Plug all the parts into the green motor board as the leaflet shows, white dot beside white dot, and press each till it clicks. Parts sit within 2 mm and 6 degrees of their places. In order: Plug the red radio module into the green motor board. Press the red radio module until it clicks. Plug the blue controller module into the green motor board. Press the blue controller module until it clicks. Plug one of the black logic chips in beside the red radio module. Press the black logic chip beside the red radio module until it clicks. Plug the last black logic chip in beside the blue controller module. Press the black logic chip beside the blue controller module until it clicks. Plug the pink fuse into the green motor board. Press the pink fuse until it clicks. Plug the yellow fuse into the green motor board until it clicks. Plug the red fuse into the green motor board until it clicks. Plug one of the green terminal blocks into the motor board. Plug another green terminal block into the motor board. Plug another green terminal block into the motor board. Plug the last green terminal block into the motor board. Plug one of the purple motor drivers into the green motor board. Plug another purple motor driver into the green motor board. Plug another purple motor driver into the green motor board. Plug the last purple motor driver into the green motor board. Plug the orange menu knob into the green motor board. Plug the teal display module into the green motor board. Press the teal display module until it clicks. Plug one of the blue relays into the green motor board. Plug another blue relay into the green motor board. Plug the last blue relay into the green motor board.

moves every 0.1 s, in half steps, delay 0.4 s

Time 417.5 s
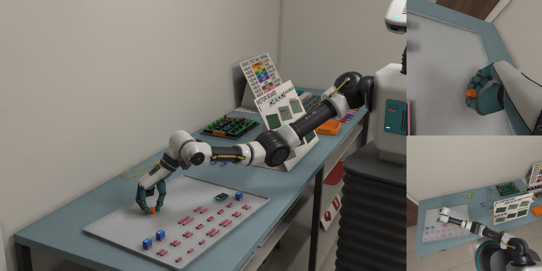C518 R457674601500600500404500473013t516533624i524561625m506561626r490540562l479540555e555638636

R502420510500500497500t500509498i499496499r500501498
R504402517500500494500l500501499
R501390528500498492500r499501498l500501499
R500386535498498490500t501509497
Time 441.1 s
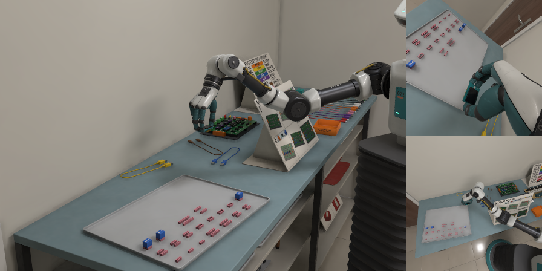C518 R500623668501600501442501419041t515519624i523575625m506574625r490540561l479540555e581611691

R510450609492492506500
R514454610490492508500
R517458610489492509500
R520462609489494509500
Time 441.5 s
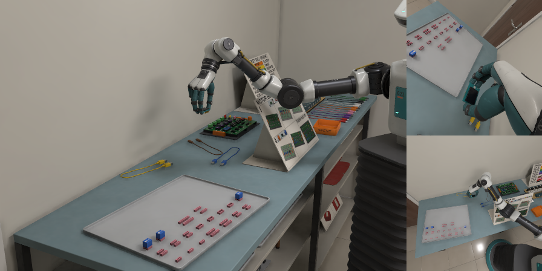C518 R499614686499600497446497416041t515519624i523575625m506574625r490540561l479540555e579603704

R519470595492496509500
R518476576493496507500
R513486542495498506500
R509492517
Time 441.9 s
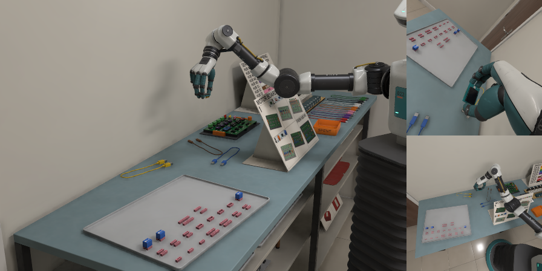C518 R501605709494599489451488414041t515519624i523575625m506574625r490540561l479540555e581597718

hold
hold
hold
hold
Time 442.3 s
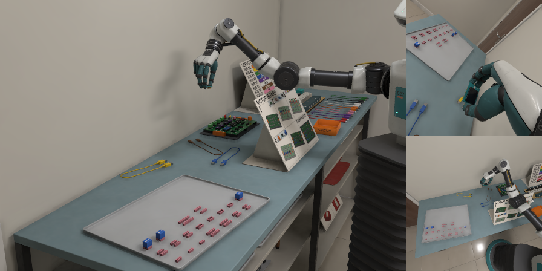C518 R503602719490598485453482413041t515519624i523575625m506574625r490540561l479540555e583595725

R507496498
R508496497
hold
hold
hold
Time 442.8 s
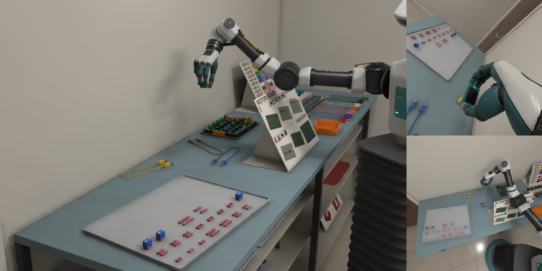C518 R503602719490598485453482414041t515519624i523575625m506574625r490540561l479540555e583595725

hold
B498497497
B494490491
B490483485
B485477479
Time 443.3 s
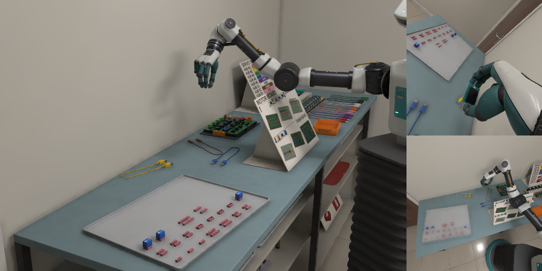C518 R503602719490598485453482414041t515519624i523575625m506574625r490540561l479540555e583596725

B482472473
B479468469
B477465467
B476464466
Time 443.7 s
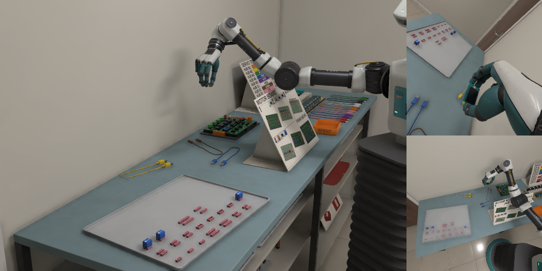C518 R505602730490598486450483415041t515519624i523575625m506574625r490540561l479540555e586596737

B476463465
B477464466
B478467469
B481471472
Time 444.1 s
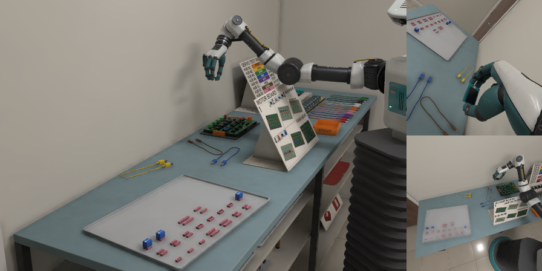C518 R516602768488598487442482421041t515519624i523575625m506574625r490540561l479540555e595596763

B484476477
B489482483
B493488489
hold
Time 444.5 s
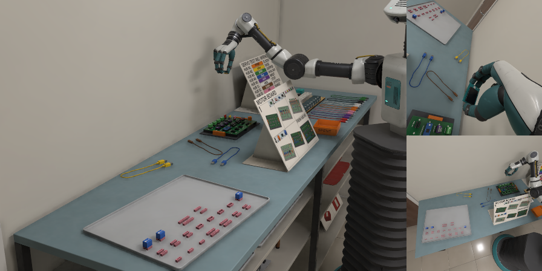C518 R528602800487598488435482426041t515519624i523575625m506574625r490540561l479540555e607596787

hold
hold
hold
R507496504500500500500
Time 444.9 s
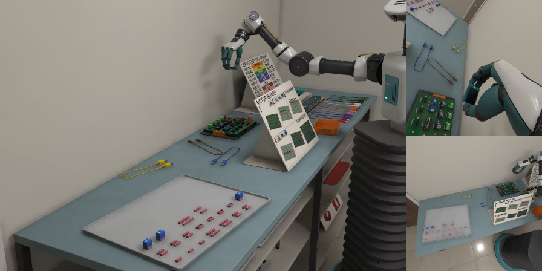C518 R534602812487598488432482429041t515519624i523575625m506574625r490540561l479540555e612596796

hold
hold
hold
R507500498
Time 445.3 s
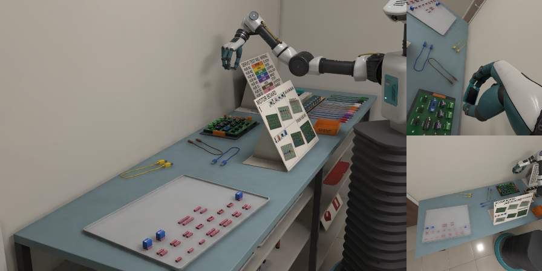C518 R533602811487598488432483428041t515519624i523575625m506574625r490540561l479540555e612596796

R518514516499500501500
R532532537497498503500
R545558549499494504500
R550578546501490501500
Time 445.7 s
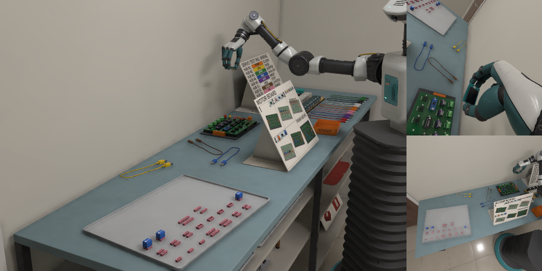C518 R533602811487598488432483428041t515519624i523575625m506574625r490540561l479540555e612596796

R551598533508486497500
R546606518511484494500
R538610502514482491500
R532614497512482489500
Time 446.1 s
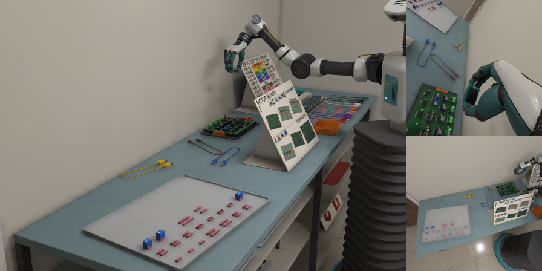C518 R539610818486598488434481427041t515519624i523575625m506574625r490540561l479540555e620604805

R529616494512482489500
R528616493512484489500
R524610492509488490500
R518600492507490493500
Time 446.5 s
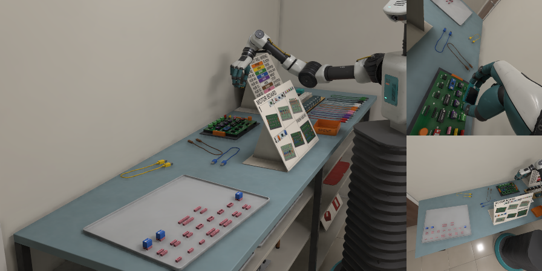C518 R547634822492600495443491418041t515519624i523575625m506574625r490540561l479540555e629614811

R514580494
R510558495
R507530498
hold
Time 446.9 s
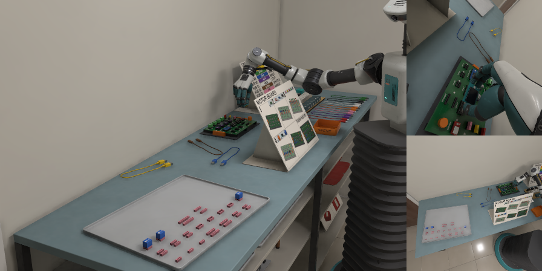C518 R551653821498600500450499414041t515519624i523575625m506574625r490540561l479540555e632622811

R503498497
hold
hold
hold
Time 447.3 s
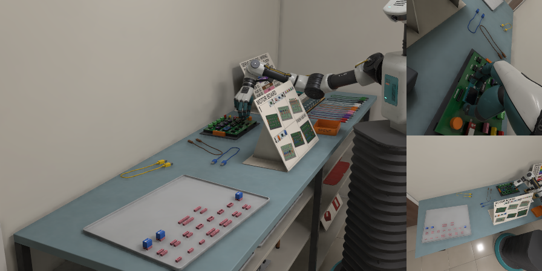C518 R552664821499600501451500413041t515519624i523575625m506574625r490540561l479540555e634625811

hold
R503494500
hold
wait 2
R503504497501498499500
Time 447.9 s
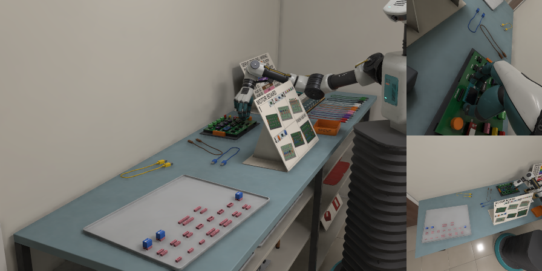C518 R552664821499600501451500413041t515519624i523575625m506574625r490540561l479540555e633625810

R503512497
R504518496
R504514498500500500500
R506508500
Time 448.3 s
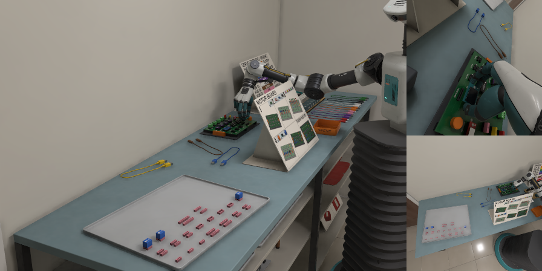C518 R552665821500600501452501412041t515519624i523575625m506574625r490540561l479540555e633625810

R504504498
R504502498
R503502497
hold
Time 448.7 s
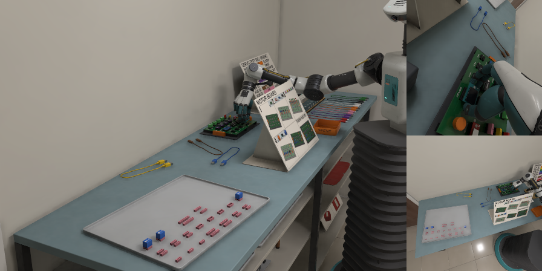C518 R552668821500600501452501412041t515519624i523575625m506574625r490540561l479540555e632626809

hold
hold
Rt500502500i500499500m500499500
Rt500499500i500499500m500499500
